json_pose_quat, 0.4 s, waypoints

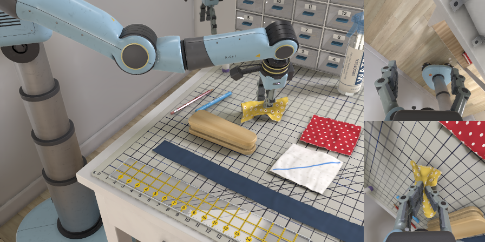R 630 -303 48, 6 30 -95, -8 -95 -31, 2. L 615 241 30, 0 0 -100, 0 -100 0, 104. Camera 265 -1106 665, 13 78 -61, 98 -20 -4
{"right": {"position": [0.630, -0.303, 0.048], "rotation": [0.154, -0.987, 0.046, -0.022], "gripper": 0.002}, "left": {"position": [0.615, 0.241, 0.030], "rotation": [0.000, -1.000, 0.000, 0.001], "gripper": 0.104}}

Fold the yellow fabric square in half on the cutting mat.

{"right": {"position": [0.622, -0.271, 0.056], "rotation": [0.278, -0.955, 0.096, -0.035], "gripper": 0.000}, "left": {"rotation": [0.000, -1.000, 0.000, 0.000]}}
